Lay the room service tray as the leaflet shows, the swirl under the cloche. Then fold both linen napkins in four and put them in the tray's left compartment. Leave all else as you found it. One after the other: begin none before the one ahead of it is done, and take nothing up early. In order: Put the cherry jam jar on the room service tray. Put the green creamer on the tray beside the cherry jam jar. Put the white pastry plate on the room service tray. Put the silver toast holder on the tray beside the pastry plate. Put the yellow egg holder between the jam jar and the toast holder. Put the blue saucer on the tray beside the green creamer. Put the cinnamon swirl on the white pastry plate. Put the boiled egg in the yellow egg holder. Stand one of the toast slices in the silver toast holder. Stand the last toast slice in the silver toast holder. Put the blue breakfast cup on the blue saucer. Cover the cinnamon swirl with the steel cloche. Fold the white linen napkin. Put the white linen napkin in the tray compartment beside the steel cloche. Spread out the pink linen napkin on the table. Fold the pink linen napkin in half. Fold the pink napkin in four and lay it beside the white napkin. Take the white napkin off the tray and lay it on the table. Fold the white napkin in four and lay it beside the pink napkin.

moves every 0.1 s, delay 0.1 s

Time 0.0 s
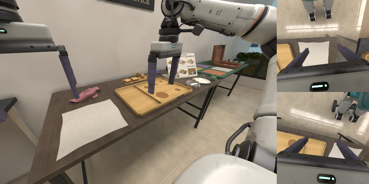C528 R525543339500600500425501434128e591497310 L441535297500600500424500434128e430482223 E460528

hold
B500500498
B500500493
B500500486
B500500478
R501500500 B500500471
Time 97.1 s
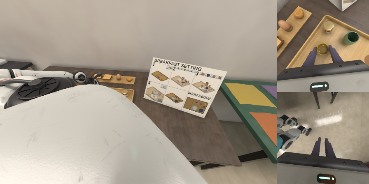C545 R603591182500600499589500454018e576533113 L450629365541586529557501418072e385534291 E554546

hold
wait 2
L497491498500500500540
L494481496500500500540
L492473494500500500540
L492468496500500500540
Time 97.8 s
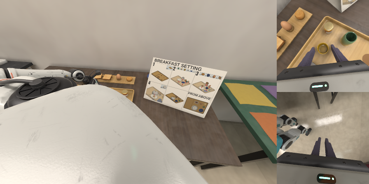C545 R603591182500600499589500454018e576533113 L448623364541586529557501418072e384531286 E554546

L493464502499500500540e498493485
L496463509499500500529
L503467519500501499500
L510474527501501498500
L518485532502502497500
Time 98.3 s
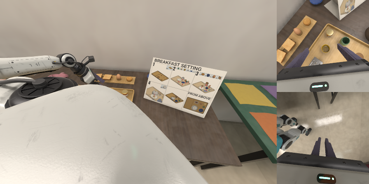C545 R603591182500600499589500454018e576533113 L447604369542586529557500418128e385528287 E554546

L524493533503502496500
L528497533503502495500e507513531
L528499532503502495500
L528499532503503495500
L528499532503503495500
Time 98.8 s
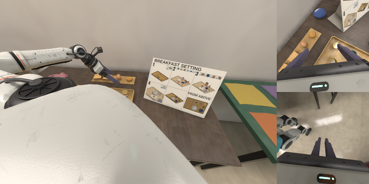C545 R603592182500600499589500454018e576533113 L460601387550581530553499415128e390533305 E554546

L528499533504502495500
L528499533504502495500
L528499532503502495500e518508528
L528499532503502495500e520508528
L528499532503502496500e522507527
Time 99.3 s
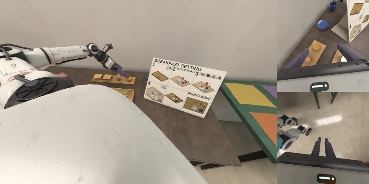C545 R603591182500600499589500454018e576533113 L476600405559574532549499413128e399537322 E554546

L528499531503502496500e524503527
L531502527503502496500
L533507522503501497500
L536512515
L537515508
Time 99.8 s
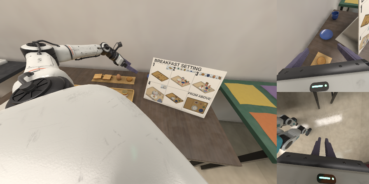C545 R603591182500600499589500454018e576533113 L493602420565569533545500411128e414537336 E554546

L537517505500500500500
L537517505
L537518505
L535517506
L531518506
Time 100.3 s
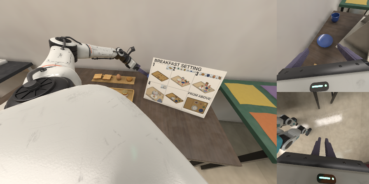C545 R603591182500600499589500454018e576533113 L514612423565569532545499411128e430537346 E554546

L527518506
L522518506
L517516506
L513513505
L510510503
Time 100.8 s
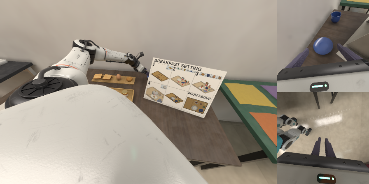C545 R603591182500600499589500454018e576533113 L526621426565569532545500411128e443542350 E554546

L506506502
hold
hold
hold
L502502501
L505505502
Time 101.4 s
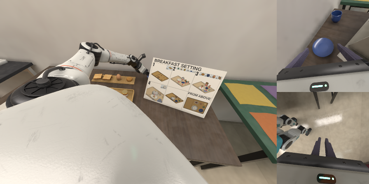C545 R603591182500600499589500454018e576533113 L528623427565569533545500411128e446544351 E554546

L507507503500500499500
L507508505
L508509505
L509509505
L509509505501500500500
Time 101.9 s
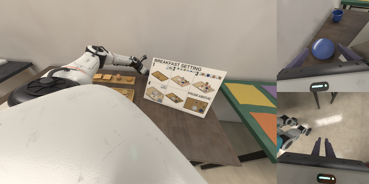C545 R603591182500600499589500454018e576533113 L532627430566568533545499411128e453549351 E554546

L508508504
L506507503
L505506503
L505504502
L504504502
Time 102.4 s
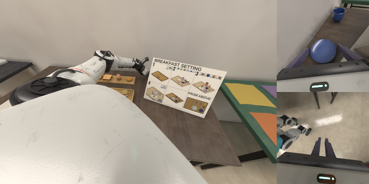C545 R603591182500600499589500454018e576533113 L536631432566568533545500411128e459553350 E554546

hold
hold
hold
L500500500
L500500500500500500494
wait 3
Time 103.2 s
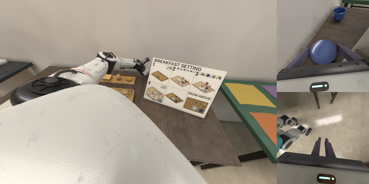C545 R603591182500600499589500454018e576533113 L537632432566568533545500411128e460554350 E554546

L500500500500500500494
hold
L500500500500500500494
hold
L500500500500500500494
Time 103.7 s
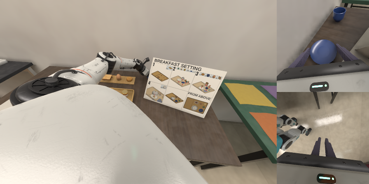C545 R603591182500600499589500454018e576533113 L537632432566568533545500411114e460554350 E554546

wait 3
L499495500
L498489499
L496484499
L495483498500500501500
L492484497
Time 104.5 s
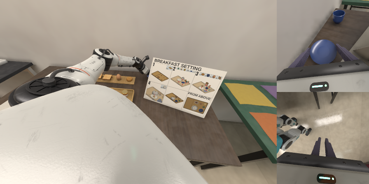C545 R603591182500600499589500454018e576533113 L535626431565568533545500411114e455548351 E554546

L490487497e486485501
L489491497
L490494496
L490496497
L492497498
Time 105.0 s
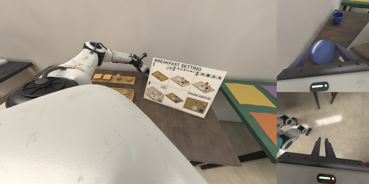C545 R603591182500600499589500454018e576533113 L530622430565568533545500411114e448543351 E554546

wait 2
L500500500
hold
L499499500
L493495498
L485490495
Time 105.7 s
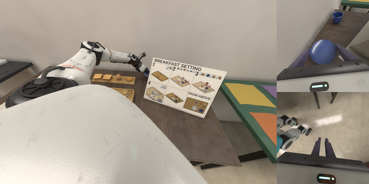C545 R603591182500600499589500454018e576533113 L528621429565568533545500411114e445542351 E554546

L478486493500500499500
L474485491499501499500
L471485489499502500500
L469486488500503500500
L467487487500503500500
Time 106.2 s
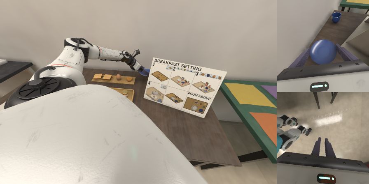C545 R603591182500600499589500454018e576533113 L513613424566568532543500410114e429538345 E554546

L467487486500503500500
L468487486500503499500
L468488485499504500500
L470490481499505500500
L473492476500506500500e475503479
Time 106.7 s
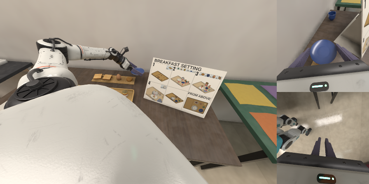C545 R603591182500600499589500454018e576533113 L497607416568568528538500408114e413536336 E554546

L478494470500508500500e475505478
L483497465500510500500
L486498463500510499500
L487499463499510499500
L486499463499511500500
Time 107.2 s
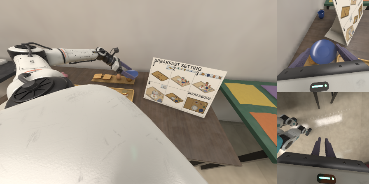C545 R603591182500600499589500454018e576533113 L486605398571568517523500403114e401538323 E554546

L486499463499511500500
L487498463500510500500e485504478
L487498462500510500500
L487499462499511500500
L488500462499512500500
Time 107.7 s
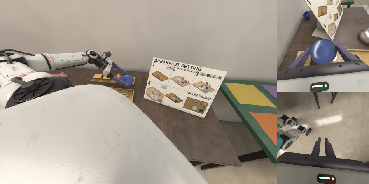C545 R603591182500600499589500454018e576533113 L479604378573568503504500400114e393539312 E554546

L490500461499513500500
L490501461500514500500
L491501461500514500500
L491501461499513500500e494503485
L491501462499513500500e494503485
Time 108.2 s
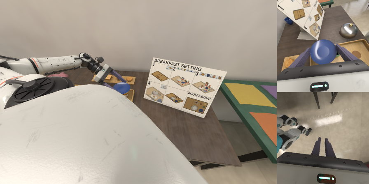C545 R603591182500600499589500454018e576532113 L474605356572568485479500402114e389539303 E554546

L491500462500513500500e495497487
L490500461500514500500e495497486
L490501461499514500500
L491502462499513500500
L490502462499513500500
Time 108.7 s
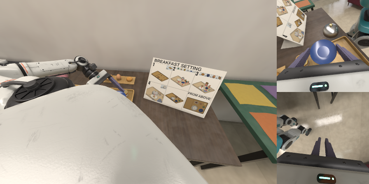C545 R603591182500600499589500454018e576533113 L469605335566568468456500410114e386538295 E554546

L491506463500513500500
L491512464500512500500
L493518467499510500500
L494523472499509500500e499504497
L496526481500506500500e501507502
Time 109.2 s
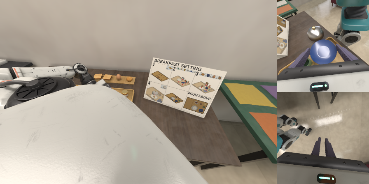C545 R603591182500600499589500454018e576533113 L464612316557568454437500422114e385537291 E554546

L498526488500504500500e501508504
L499524494
L499522498
L499518500
L500514500
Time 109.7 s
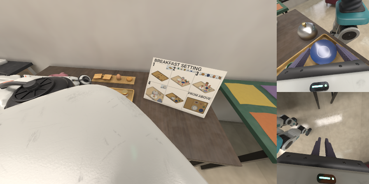C545 R603591182500600499589500454018e576533113 L463625311555567450433500426114e386541294 E554546

L500507500
hold
hold
L500500500
hold
hold
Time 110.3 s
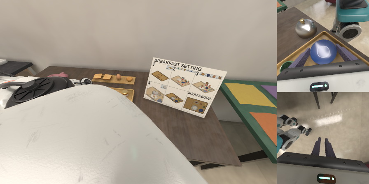C545 R603591182500600499589500454018e576533113 L463628311555568451433500425114e386541295 E554546

L500501500
L500502500
L500502500
L500502501
L500502501
L500502500
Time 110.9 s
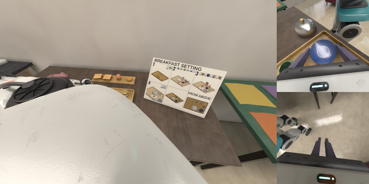C545 R603591182500600499589500454018e576533113 L463629311555568451433500426114e387542296 E554546

L500502500
L500502500
L500502500
L500502500
L500502500
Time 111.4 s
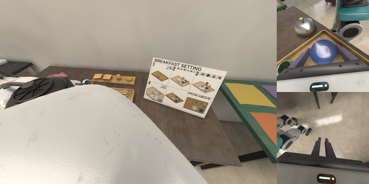C545 R603591182500600499589500454018e576533113 L463630311555568451433500426114e387542296 E554546

L500500500
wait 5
L500500500500500500513
hold
hold
hold
hold
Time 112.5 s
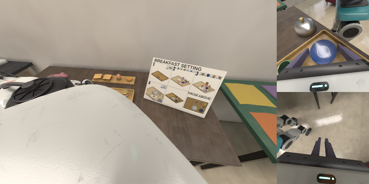C545 R603591182500600499589500454018e576533113 L463630311555568451433500425127e387542296 E554546

hold
L500489500
L500477500
L500468499
L501462500500500501500
L502461508500497502500e496489487
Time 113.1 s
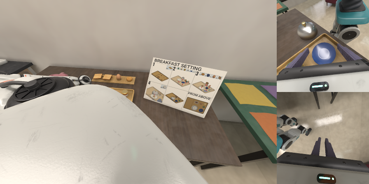C545 R603591182500600499589500454018e576533113 L463619311555568451433500425127e385536292 E554546

L504465516500493502500
L505477524501489503500
L506490530501485505500
L507496533501484505500
L507497533501485505500
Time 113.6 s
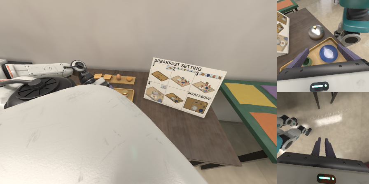C545 R603591182500600499589500454018e576533113 L466606323557573463449497414127e385532291 E554546

L506497533501485506500
L506497533501484506500
L505497533502484505500e502497507
L505497532502485505500e503497509
L505496532502485506500e505494513
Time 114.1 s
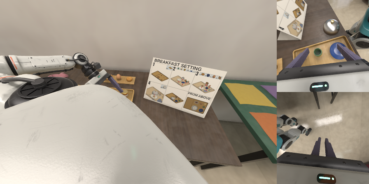C545 R603591182500600499589500454018e576533113 L469605341557580481476494403127e387530296 E554546

L506496532501484506500e504493512
L505496533502484506500
L504497533502485506500
L504497532502485505500
L504497532502485505500
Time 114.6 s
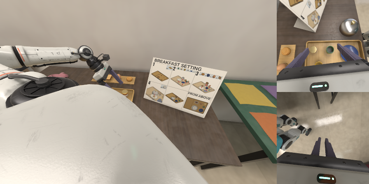C545 R603591182500600499589500454018e576533113 L471603359551586499506495400127e390525305 E554546

L504496532501485506500
L504496531501484506500
L504499530501484505500
L503501528500484504500
L503504525499484504500
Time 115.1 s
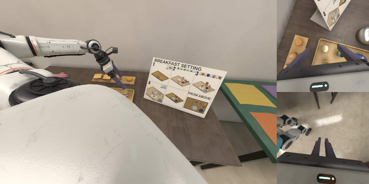C545 R603591182500600499589500454018e576533113 L473601376540591513535498406127e396523315 E554546

L503506523498484503500
L502507522498484502500e511508517
L502507522498484503500
L502507522498484503500
L502508522497484503500
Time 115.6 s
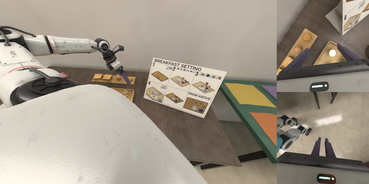C545 R603592182500600499589500454018e576533113 L475605388529594520562497421127e403526325 E554546

L502507522498484502500
L502507522498484502500
L502507521498484503500
L503507521498484503500
L502507521498485503500
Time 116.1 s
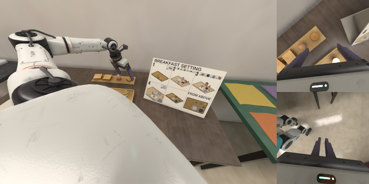C545 R603592182500600499589500454018e576533113 L476609400518596522583497444127e412531335 E554546

L502507521498485502500
L502507519498486502500
L502506517498487503500
L502504515498489502500
L501504513499491501500
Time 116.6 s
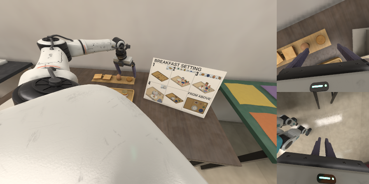C545 R603592182500600499589500454018e576533113 L477613411508598520595499468127e422537342 E554546

L501503510499492501500
L501502507499494501500
L501501504500497501500
hold
hold
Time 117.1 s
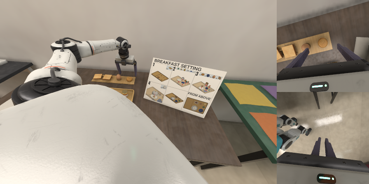C545 R603592182500600499589500454018e576533113 L477614415504598519598500479127e426539344 E554546

L500505502501500500494
L501510505
L502514506
L503516506
L502518506
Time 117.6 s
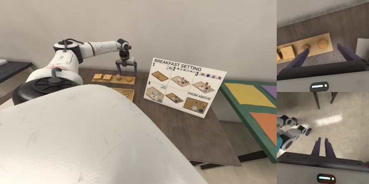C545 R603592182500600499589500454018e576533113 L478619417504598520598500479122e429541345 E554546

L502519506501500500494
L502518505
L501516503501500500494
L501514503
L500512503500500500494
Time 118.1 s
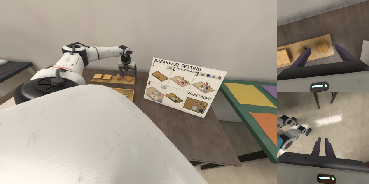C545 R603592182500600499589500454018e576533113 L479628419504598521598500479109e433544346 E554546

L501510502
L500507502500500500494
L500504501
L500501500500500500494
hold
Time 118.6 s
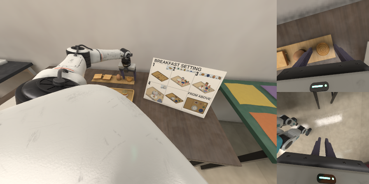C545 R603592182500600499589500454018e576533113 L479632420504598521598500479091e434546347 E554546

L500500500500500500494
hold
L500500500500500500497
hold
L500500500500500500497
